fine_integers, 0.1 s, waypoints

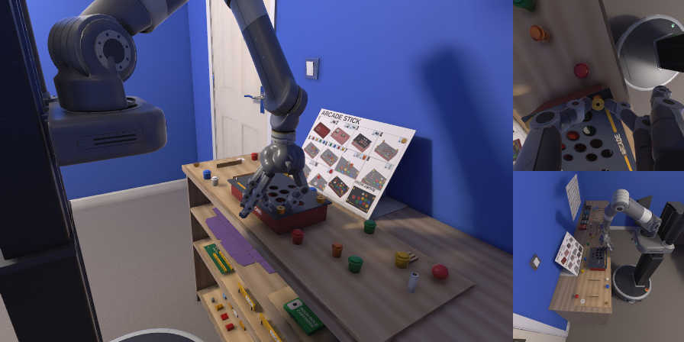R 436 -104 96, 0 0 -100, -90 43 0, 20, tips 0 -24 175, 30 101 174, 0 20 178, -30 95 176. Base. Camera -5 -688 477, 49 79 -36, 85 -53 1
43600,-10415,9631,16723,-26569,-39,2005,0,-2357,17531,3034,10129,17438,0,1977,17770,-3034,9535,17598,0,0,0

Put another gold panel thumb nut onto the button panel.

43463,-10439,9645,14344,-27926,-41,618,0,-2157,17431,3034,10329,17338,0,1677,17670,-3034,9404,17594,7,-1,-1
